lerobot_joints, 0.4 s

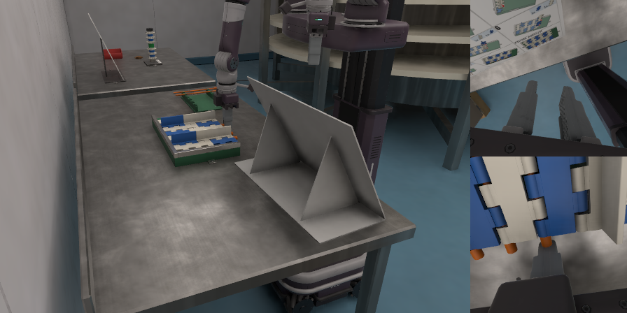R joints -25 64 30 72 0 14 25, 417 -20 38, -1 -1 -100, 0 -100 1, 0. L joints 19 14 4 148 2 15 130, 268 258 311, -1 -1 -100, -49 -87 1, 30. Torso joints 911. Base. Camera 857 1133 520, -34 -83 -44, -93 38 0
{"right_j1.pos": -25.2, "right_j2.pos": 64.2, "right_j3.pos": 30.3, "right_j4.pos": 71.7, "right_j5.pos": -0.2, "right_j6.pos": 14.5, "right_j7.pos": 25.1, "right_grip.pos": 0, "left_j1.pos": 18.8, "left_j2.pos": 13.6, "left_j3.pos": 4.2, "left_j4.pos": 147.6, "left_j5.pos": 1.9, "left_j6.pos": 15.0, "left_j7.pos": 129.8, "left_grip.pos": 32, "t1.pos": 910.6, "forward.pos": 0.0, "left.pos": 0.0, "turn_left.pos": 0.0}

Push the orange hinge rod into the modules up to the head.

{"right_j1.pos": -25.4, "right_j2.pos": 51.8, "right_j3.pos": 33.5, "right_j4.pos": 82.6, "right_j5.pos": -0.5, "right_j6.pos": 12.4, "right_j7.pos": 25.7, "right_grip.pos": 16, "left_j1.pos": 18.8, "left_j2.pos": 13.5, "left_j3.pos": 4.3, "left_j4.pos": 147.8, "left_j5.pos": 1.9, "left_j6.pos": 14.9, "left_j7.pos": 129.7, "left_grip.pos": 32, "t1.pos": 910.6, "forward.pos": 0.1, "left.pos": -0.1, "turn_left.pos": 0.0}
